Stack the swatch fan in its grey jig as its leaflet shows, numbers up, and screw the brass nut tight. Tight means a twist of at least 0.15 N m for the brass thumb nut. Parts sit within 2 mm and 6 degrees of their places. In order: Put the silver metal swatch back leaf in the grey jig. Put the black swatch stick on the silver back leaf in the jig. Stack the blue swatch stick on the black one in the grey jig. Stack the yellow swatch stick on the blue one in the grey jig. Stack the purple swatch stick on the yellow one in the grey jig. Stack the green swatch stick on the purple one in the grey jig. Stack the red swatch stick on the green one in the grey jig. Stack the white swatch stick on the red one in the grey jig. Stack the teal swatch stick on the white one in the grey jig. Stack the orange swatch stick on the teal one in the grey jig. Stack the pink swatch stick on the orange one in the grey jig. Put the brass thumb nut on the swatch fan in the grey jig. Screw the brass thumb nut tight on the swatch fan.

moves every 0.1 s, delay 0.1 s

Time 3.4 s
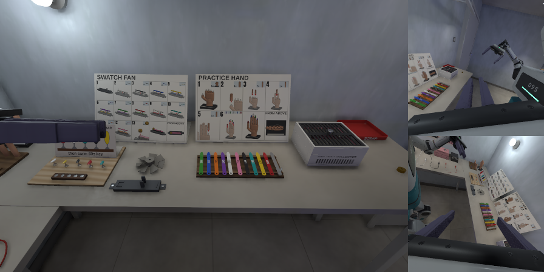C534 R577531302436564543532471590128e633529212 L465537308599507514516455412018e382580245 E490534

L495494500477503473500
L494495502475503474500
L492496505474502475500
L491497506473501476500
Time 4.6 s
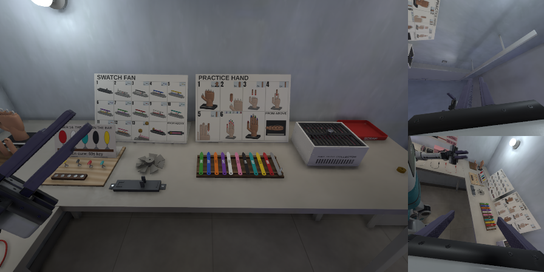C534 R577531302436564543532471590128e633529212 L452538318564448557434425506018e392601213 E490534

L483523522469494483500
L479529530468493485500
L477533534468493486500
L476534535468492486500
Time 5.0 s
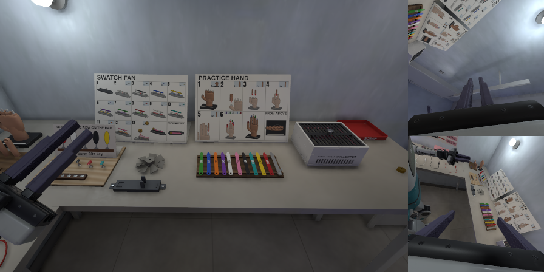C534 R577531302436564543532471590128e633529212 L445549329548468582417453530018e383592207 E490534

L477533533467490488500
L479530528467489489500
L481526521467488491500
L484524513466487492500
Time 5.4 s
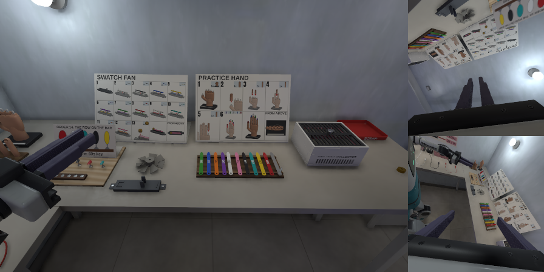C534 R577531302436564543532471590128e633529212 L435563342532505595406486532018e371575217 E490534

L490522500466487494500
L495520488466487495500
L499522470466487497500
L501526455466486499500
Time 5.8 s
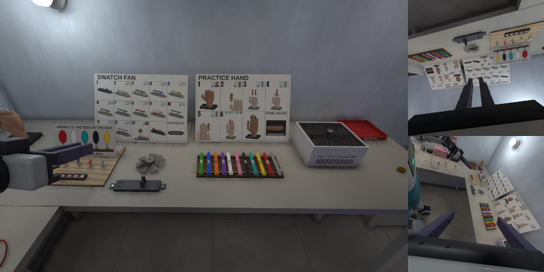C534 R577531302436564543532471590128e633529212 L431572340515549586401507514018e369565232 E490534

L499526452469486501500
L497525458472488503500
L495521469476490503500
L494515480480491503500e510494524
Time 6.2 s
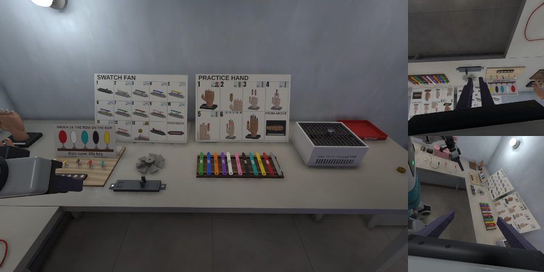C534 R577531302436564543532471590128e633529212 L431583321500581558400506492018e373562245 E490534

L495509489486494502500e507490517
L497505494491496502500e502489510
L498503497e502495505
Le502500502
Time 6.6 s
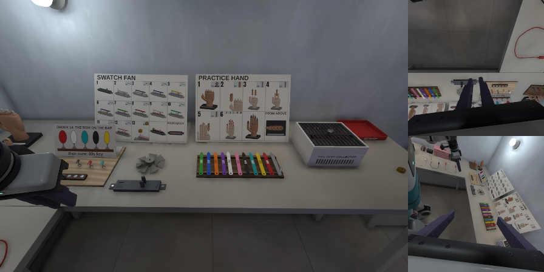C534 R577531302436564543532471590128e633529212 L428587316493590542401500483018e376559252 E490534

hold
hold
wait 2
B504500494
B511500482
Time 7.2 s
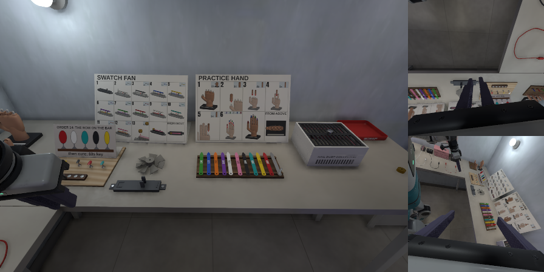C534 R577531302436564543532471590128e633529212 L428587316493590542401500483018e376559252 E490534

B519499467
L501501502499500500500 B527499454
R501501500 B534498444
L501500501 B539498436
